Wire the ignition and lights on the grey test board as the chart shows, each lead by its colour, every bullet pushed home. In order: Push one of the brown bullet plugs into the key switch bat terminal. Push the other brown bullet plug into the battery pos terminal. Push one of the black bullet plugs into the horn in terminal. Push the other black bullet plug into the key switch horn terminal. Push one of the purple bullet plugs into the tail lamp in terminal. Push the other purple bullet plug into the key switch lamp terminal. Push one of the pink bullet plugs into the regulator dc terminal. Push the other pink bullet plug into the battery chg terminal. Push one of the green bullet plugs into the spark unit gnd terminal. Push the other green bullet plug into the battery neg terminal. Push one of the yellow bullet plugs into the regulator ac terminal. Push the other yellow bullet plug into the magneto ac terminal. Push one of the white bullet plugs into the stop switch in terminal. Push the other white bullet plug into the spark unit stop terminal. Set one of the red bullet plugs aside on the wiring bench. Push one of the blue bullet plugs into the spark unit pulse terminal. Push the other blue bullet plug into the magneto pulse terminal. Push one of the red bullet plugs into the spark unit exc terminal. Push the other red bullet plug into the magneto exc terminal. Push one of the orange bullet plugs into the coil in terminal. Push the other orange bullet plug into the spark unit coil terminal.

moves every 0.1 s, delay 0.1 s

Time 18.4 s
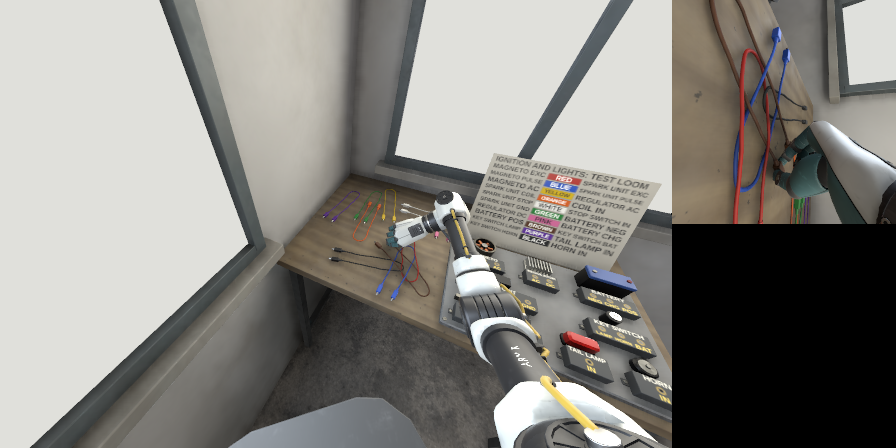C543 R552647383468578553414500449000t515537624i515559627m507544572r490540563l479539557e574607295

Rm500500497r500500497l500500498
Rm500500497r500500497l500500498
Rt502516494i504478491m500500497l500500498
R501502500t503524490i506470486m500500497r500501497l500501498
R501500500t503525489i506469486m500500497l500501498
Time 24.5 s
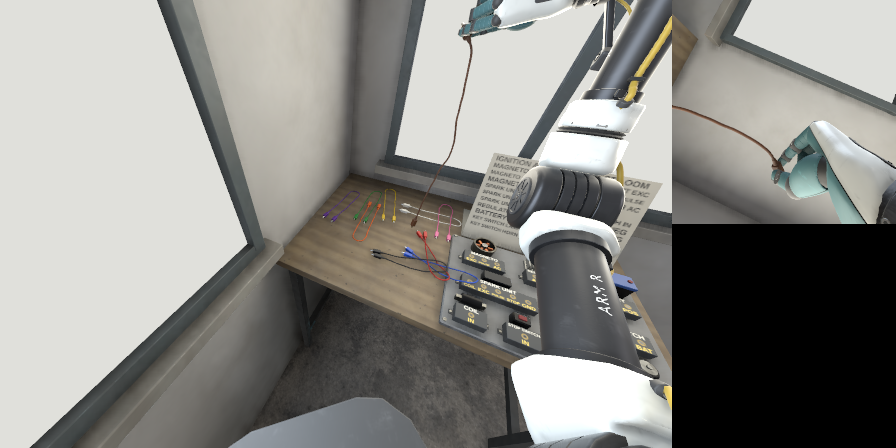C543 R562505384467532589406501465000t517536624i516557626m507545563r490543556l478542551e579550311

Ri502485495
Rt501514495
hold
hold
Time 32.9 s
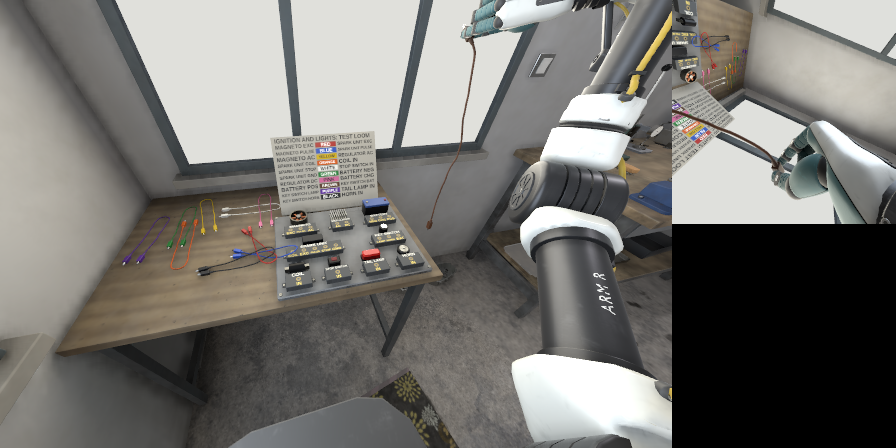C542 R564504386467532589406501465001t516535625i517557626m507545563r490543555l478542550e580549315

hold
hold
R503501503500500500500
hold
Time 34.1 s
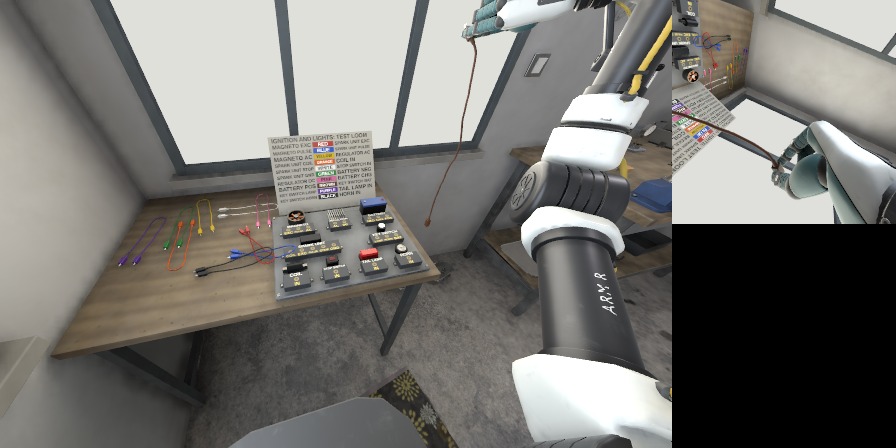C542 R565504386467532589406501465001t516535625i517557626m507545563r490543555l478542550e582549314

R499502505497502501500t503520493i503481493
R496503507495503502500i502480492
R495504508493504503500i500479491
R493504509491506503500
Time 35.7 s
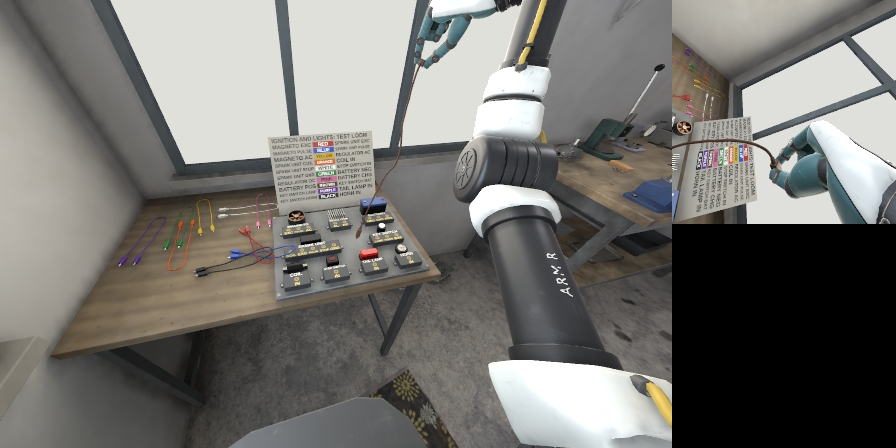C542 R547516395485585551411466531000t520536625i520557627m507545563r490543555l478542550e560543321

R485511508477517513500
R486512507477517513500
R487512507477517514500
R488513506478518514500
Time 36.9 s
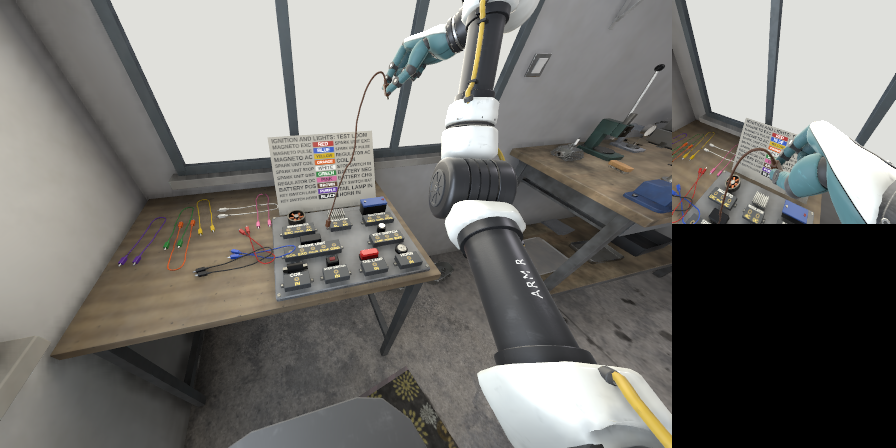C542 R532530397445583498474485595000t520536625i519557627m507545563r490543555l478542550e554551323

R498509502491510510500
R499508502493508508500
R499507501494506507500
R500505501496504505500t500519492
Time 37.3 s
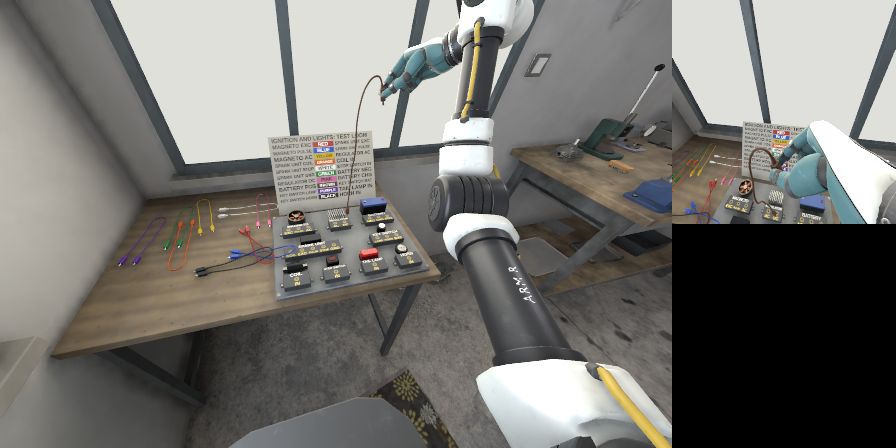C542 R530532396434575497488493599000t520536625i519557627m507545563r490543555l478542550e555558323

R501504502497503503500
hold
hold
R501501502
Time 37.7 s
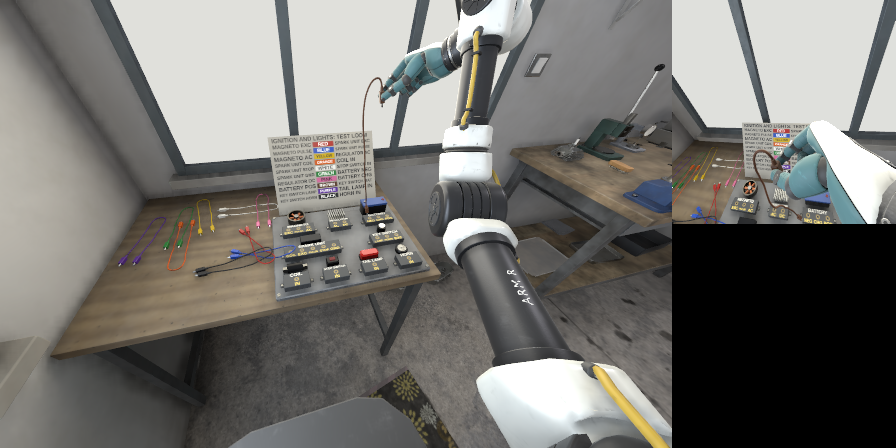C542 R530533396431573497492496600000t518536624i519557627m507545563r490543555l478542550e556561323

hold
hold
R501501502500500501500
hold
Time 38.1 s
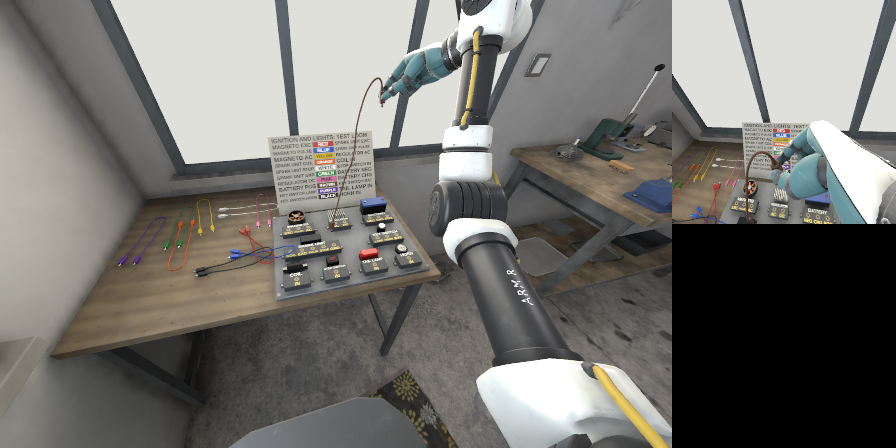C542 R530533396431573497492496600000t518536624i519557627m507545563r490543555l478542550e556561323

hold
Rt503519493
hold
hold
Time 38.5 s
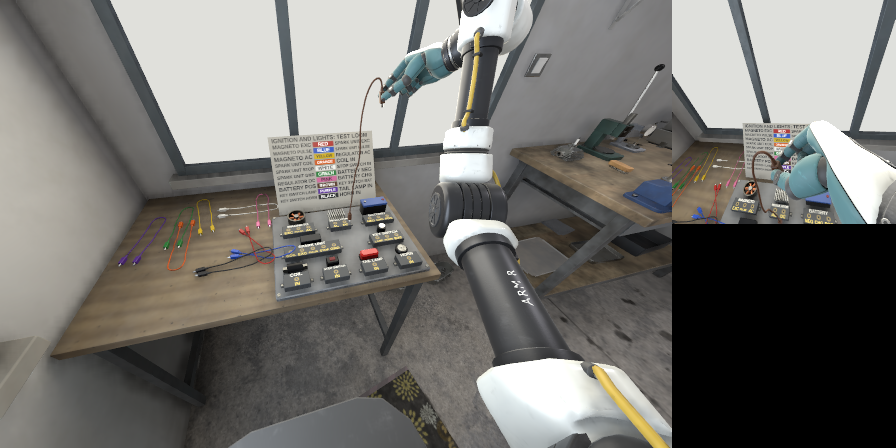C542 R530533396431572498492496600000t518536624i519557627m507545563r490543555l478542550e556562323

hold
hold
hold
hold
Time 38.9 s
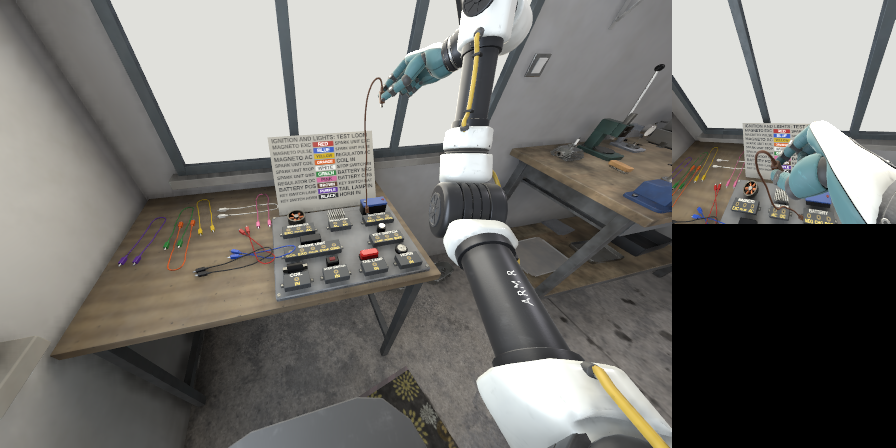C542 R530533396431572498492496600000t518536624i519557627m507545563r490543555l478542550e556562323

hold
hold
hold
hold
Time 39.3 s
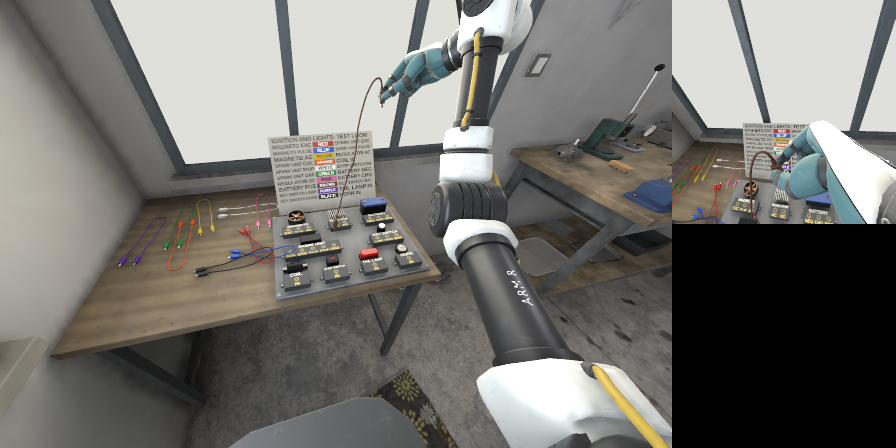C542 R530533396431572498492496600000t518536624i519557627m507545563r490543555l478542550e556562323

hold
hold
hold
hold
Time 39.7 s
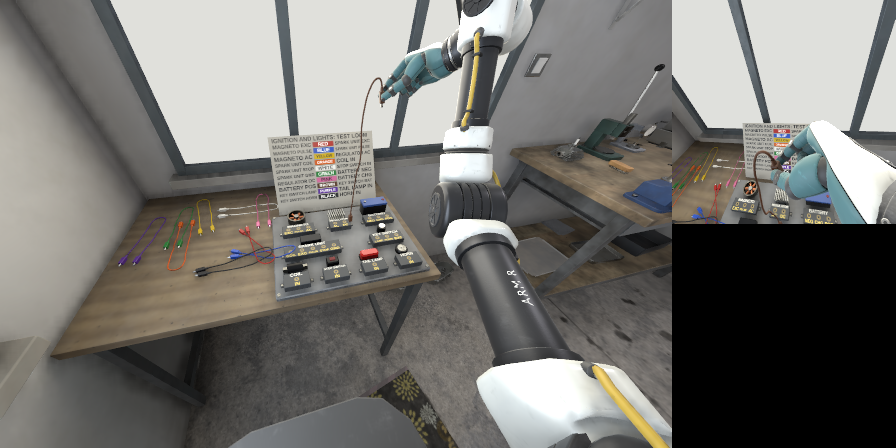C542 R530533396431572498492496600000t518536624i519557627m507545563r490543555l478542550e556562323

hold
hold
hold
Rt504519493
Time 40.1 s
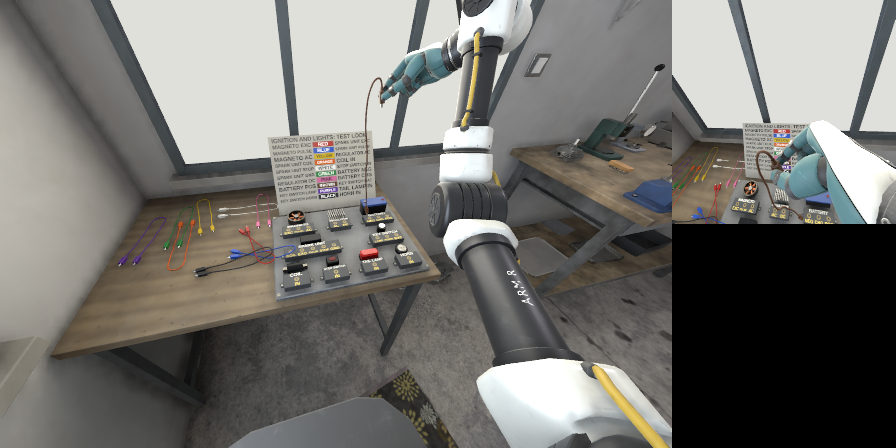C542 R530533396431572498492496600000t518536624i519557627m507545563r490543555l478542550e556562323

hold
hold
hold
hold
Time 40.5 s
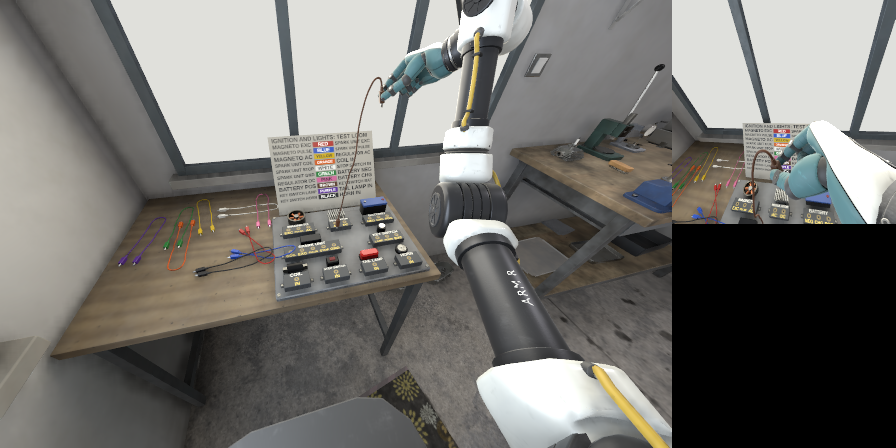C542 R530533396431572498492496600000t519536624i519557627m507545563r490543555l478542550e556562323

hold
hold
hold
hold
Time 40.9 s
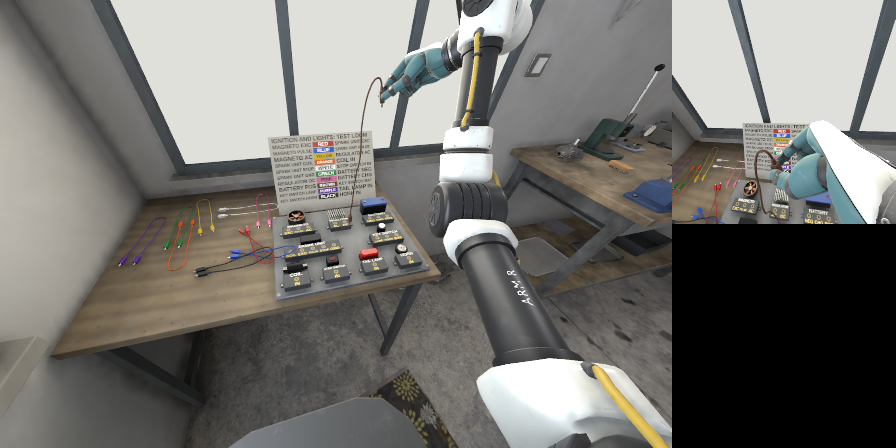C542 R530533396431572497492496600000t519536624i519557627m507545563r490543555l478542550e556562323

hold
hold
hold
hold
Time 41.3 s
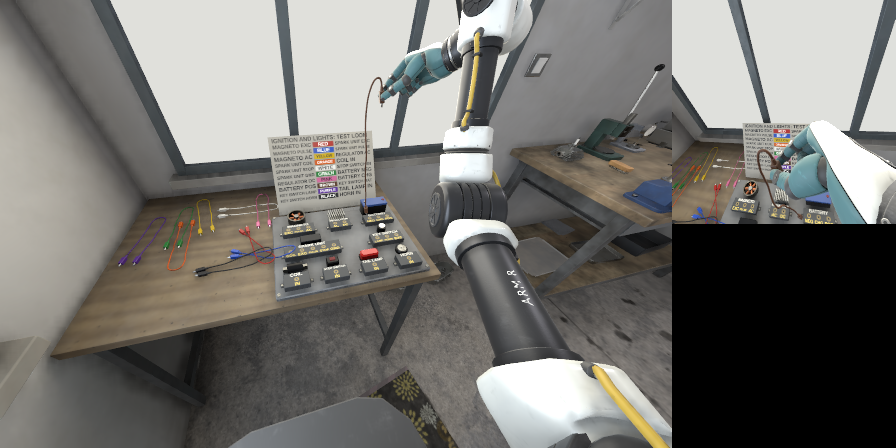C542 R530533396431572497492496600000t519536624i519557627m507545563r490543555l478542550e556562323

hold
hold
hold
hold
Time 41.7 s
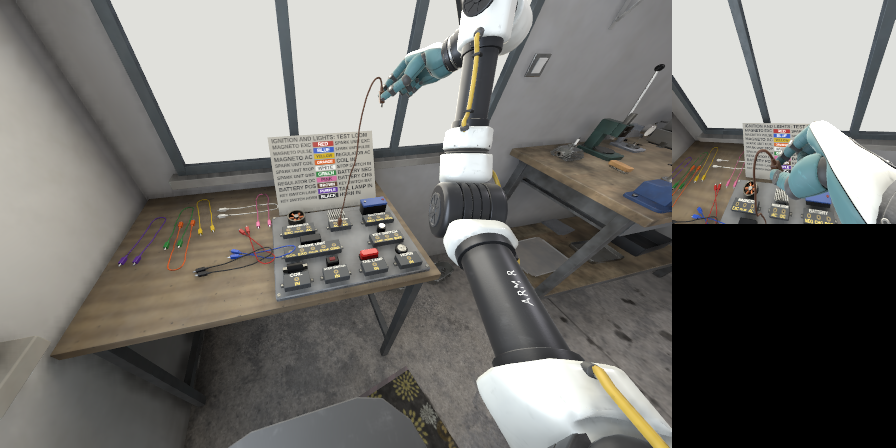C542 R530533396431572498492496600000t519536624i519557627m507545563r490543555l478542550e556562323

hold
hold
hold
hold
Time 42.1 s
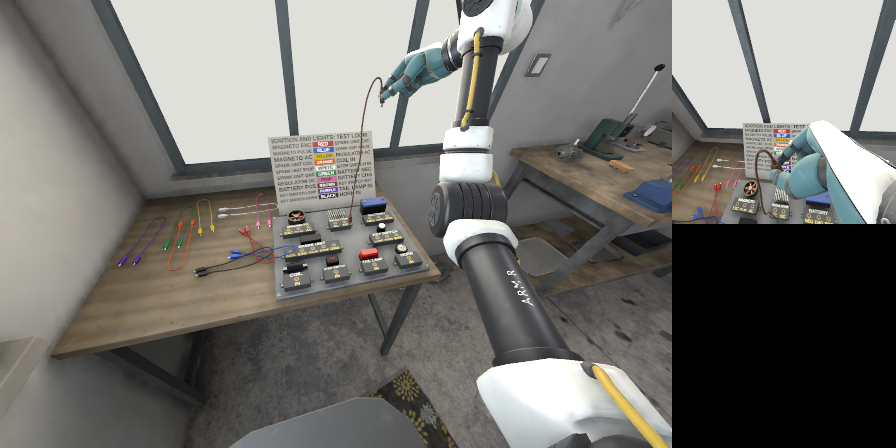C542 R530533396431572498492496600000t519536624i519557627m507545563r490543555l478542550e556562323

hold
hold
hold
hold
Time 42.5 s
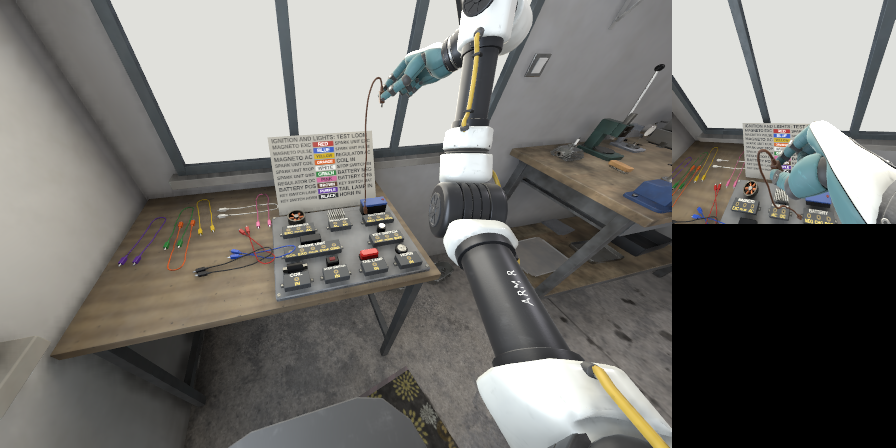C542 R530533396431572498492496600000t519536624i519557627m507545563r490543555l478542550e556562323

hold
hold
hold
hold
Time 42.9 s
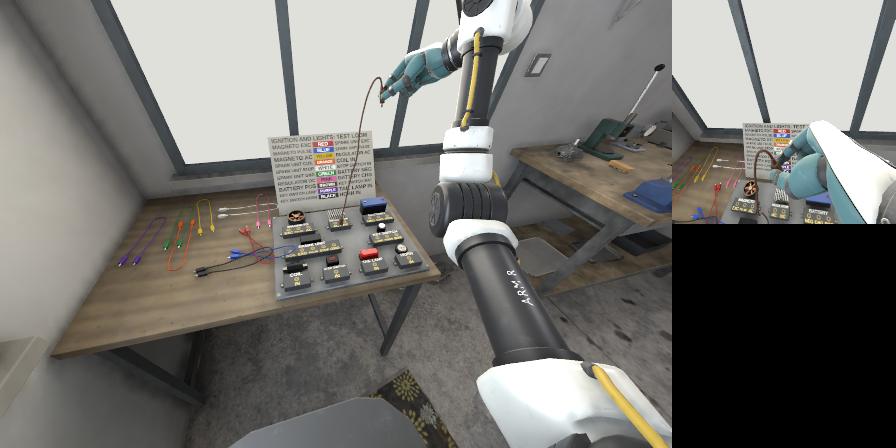C542 R530533396431572498492496600000t519536624i519557627m507545563r490543555l478542550e556562323

hold
hold
hold
hold
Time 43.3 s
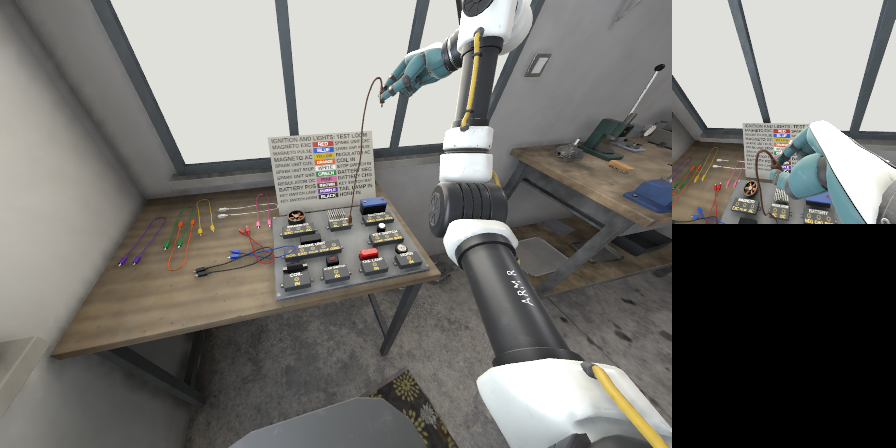C542 R530533396431572498492496600000t519536624i519557627m507545563r490543555l478542550e556562323

hold
hold
hold
hold
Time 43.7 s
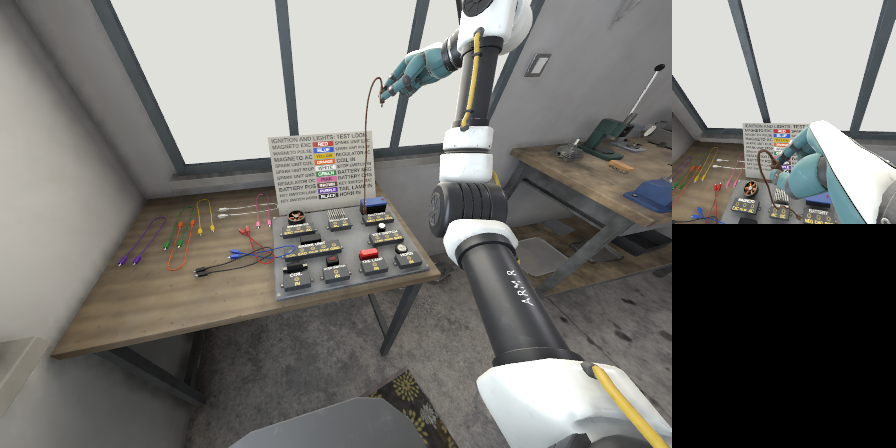C542 R530533396431572498492496600000t519536624i519557627m507545563r490543555l478542550e556562323

hold
hold
Rt502519493
hold
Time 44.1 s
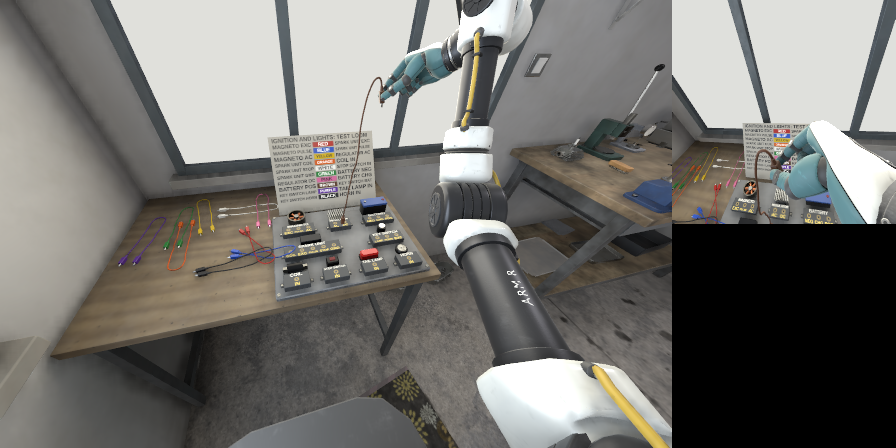C542 R530533396431572498492496600000t519536624i519557627m507545563r490543555l478542550e556562323

hold
hold
R501502503
R501503503t502518494i500481492
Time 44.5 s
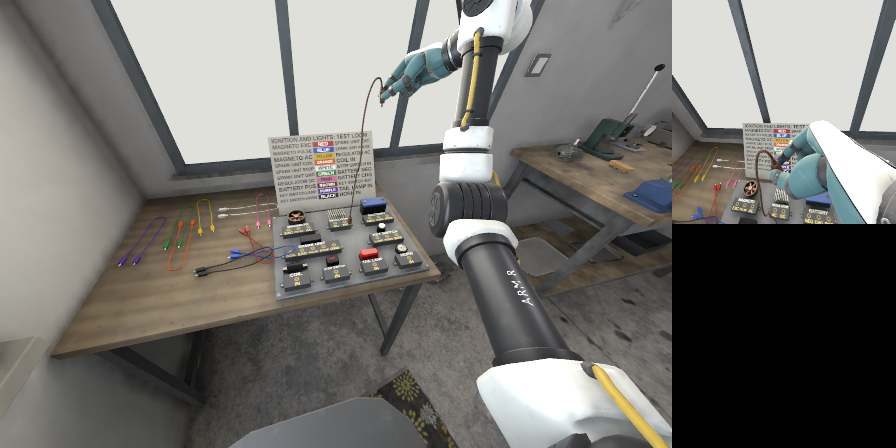C542 R530533396431572498492496600000t519536624i519557627m507545563r490543555l478542550e556562323

R501505502t502517495i500482493
R502507502t501516495i501484494
R502509502i503485495
R502509502t500515495
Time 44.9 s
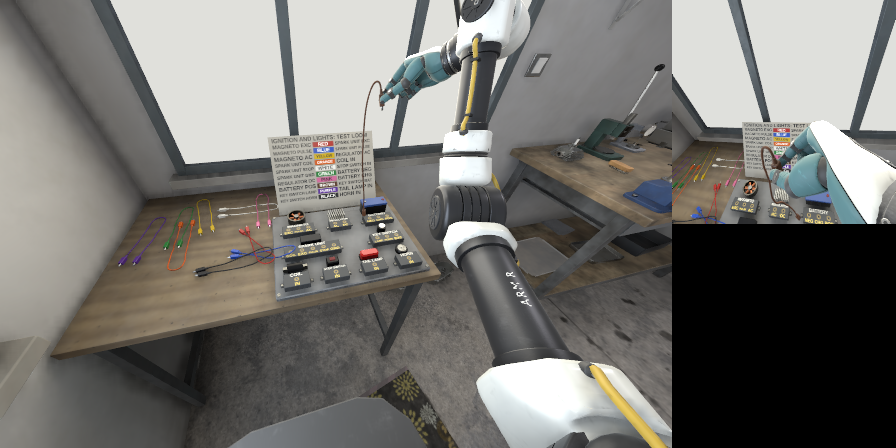C542 R530535396431572497492496600000t519536625i516557626m507545563r490543555l478542550e557563323

R501510502
R501511503t500514495
R501512503
R501511502
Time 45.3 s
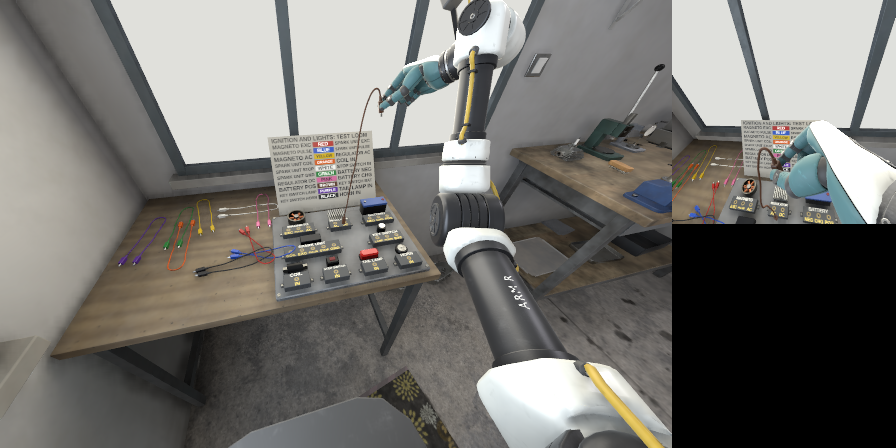C542 R530539396431572498492496600000t519536625i517557627m507545563r490543555l478542550e557566322

R501512502
R501512502
R501514502
R502515502t499514495
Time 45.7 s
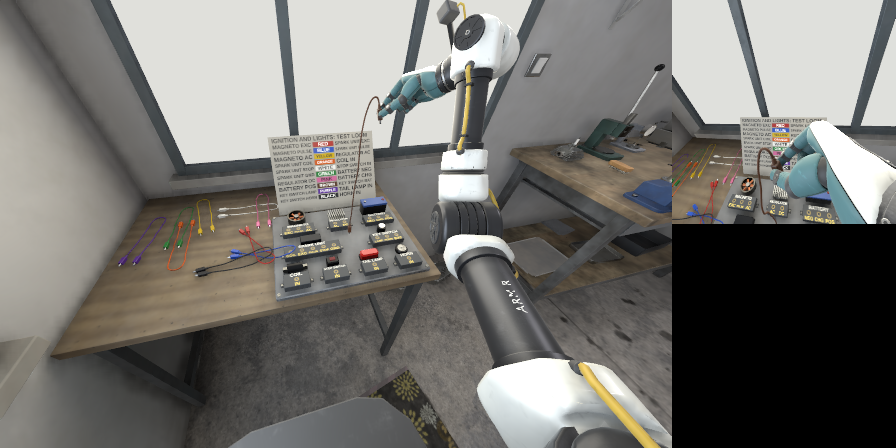C542 R530543396431572498492496600000t519536625i517557627m507545563r490543555l478542550e559570321

R502518502
R502520502
R501522500
R502524497
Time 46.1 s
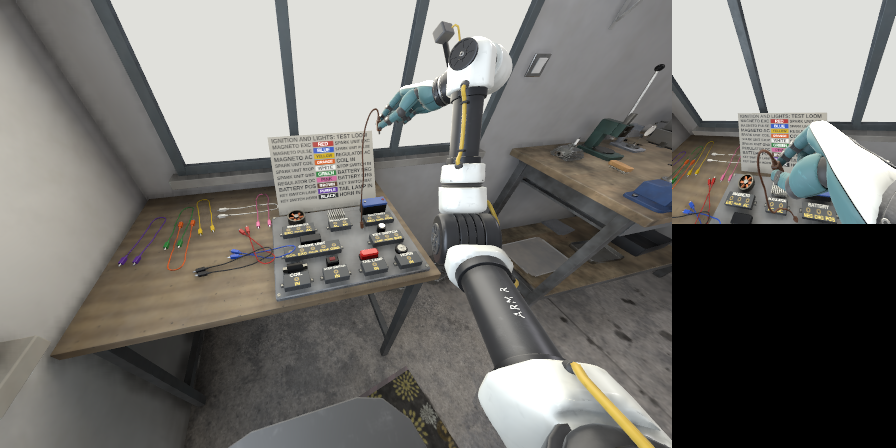C542 R531550396431572498492496600000t517536625i517557627m507545563r490543555l478542550e560576320

R504526493
R506528490
R507530488
R507533486
